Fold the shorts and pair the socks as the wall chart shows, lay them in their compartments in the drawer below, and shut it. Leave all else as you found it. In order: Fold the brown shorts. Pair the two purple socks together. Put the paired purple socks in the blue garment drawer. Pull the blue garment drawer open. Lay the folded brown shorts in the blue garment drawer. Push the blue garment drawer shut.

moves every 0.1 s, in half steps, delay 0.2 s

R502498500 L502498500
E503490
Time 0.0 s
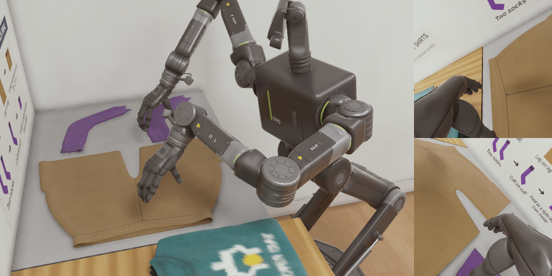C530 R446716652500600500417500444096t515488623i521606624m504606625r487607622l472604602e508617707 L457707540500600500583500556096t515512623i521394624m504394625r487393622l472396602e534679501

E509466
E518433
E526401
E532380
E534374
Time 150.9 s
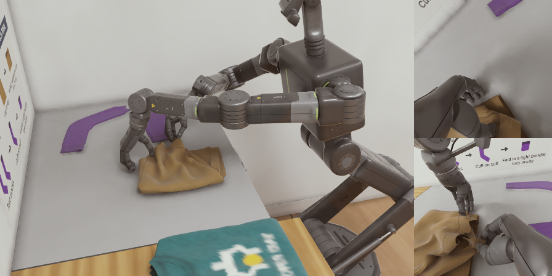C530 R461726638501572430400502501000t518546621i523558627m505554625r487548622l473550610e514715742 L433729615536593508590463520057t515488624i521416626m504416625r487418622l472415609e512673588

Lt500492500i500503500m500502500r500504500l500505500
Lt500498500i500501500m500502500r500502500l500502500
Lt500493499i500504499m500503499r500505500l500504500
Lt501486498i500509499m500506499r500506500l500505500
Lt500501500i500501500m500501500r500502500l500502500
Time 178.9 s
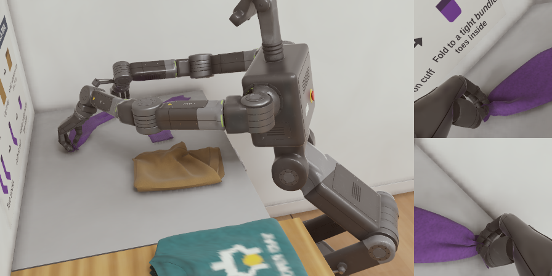C530 R397732719500600500461500592000t517544622i522558625m504554625r487552622l472553610e485687713 L367732650500600500600500502000t515455622i522443626m504445624r487449622l472447609e447677592

R519464505499498498500i497473488 L526456501500498500500
R518462503499496498500 L530458503502496499500
R519460505500494500500t505537476i498473487l501499500 L533456501502494499500m501512494
R520458506500494500500r500499500 L538454501499494498500
R523456507500494500500 L542452500499494498500
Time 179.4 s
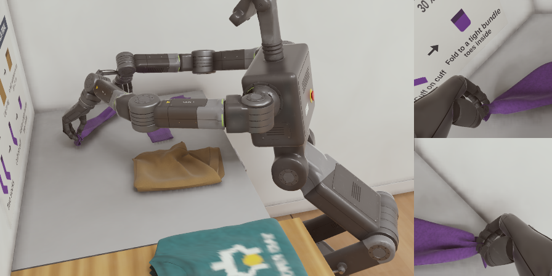C530 R401723720500600500458500591000t517544622i522557626m504553624r487550622l472552610e488686720 L373721650500600500600500505000t515454622i522442626m504445625r487450622l473448609e446671587

R525454506500494500500 L548454502500494500500e499470487
R526454508500492500500 L549458501500492500500
R527456510499492498500 L552462501499492498500
R530464510499494498500 L553472503499492498500
R531470512500494500500 L553476503500492500500
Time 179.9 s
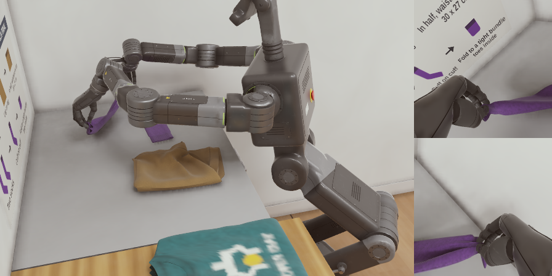C530 R407712722500600500452500588000t517544622i521558626m504553625r487549622l473552610e492683727 L385710650500600500599500512000t515454622i522442626m504445625r487450622l473448609e446664582

R532476511500492500500e522494533 L551480504500492500500
R534480510500492500500 L552482506499494498500
R537480511500492500500 L554484505499494498500
R539482511499492498500 L554486505499492498500e502486503
R537486511499492498500 L551488504500492500500
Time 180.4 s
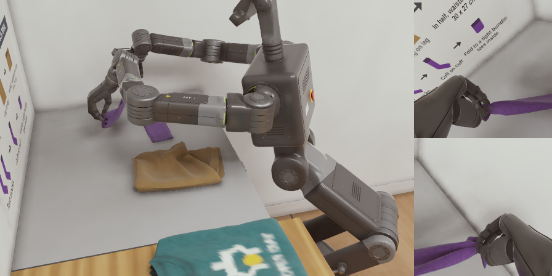C530 R416705725500600500447500585000t517544622i521558626m504553624r487549622l473552610e498682736 L399705652500600500598500518000t515454622i522442626m504445625r487450622l473448609e446662580

R537490511500492500500 L550490505500494500500
R536492509500494500500 L544494504499494498500
R533492508500494500500 L543494505499494498500
R530494507500494500500 L538496505
R522496505 L529498501500498500500
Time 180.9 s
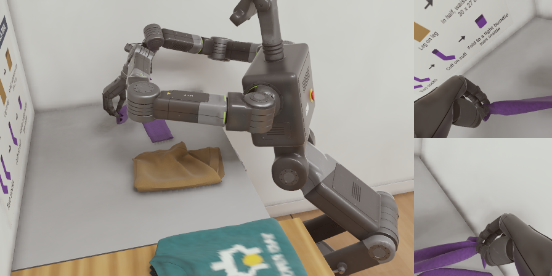C530 R425703728500600500441500581000t517544622i521558626m504553624r487549622l473552610e505683743 L412703653500600500597500525000t515454622i522443626m504445625r487450622l473448609e446660581

R511498503 L515498498
L503498498
hold
hold
hold
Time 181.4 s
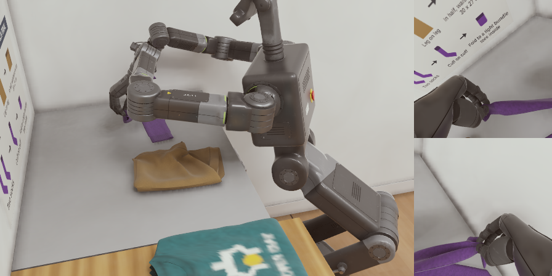C530 R428703729500600500440500580000t517544622i521558626m504553624r487549622l473552610e508683745 L415702654500600499597500526000t515454622i522443626m504445625r487450622l473448609e446660581

hold
R501496497
hold
hold
hold
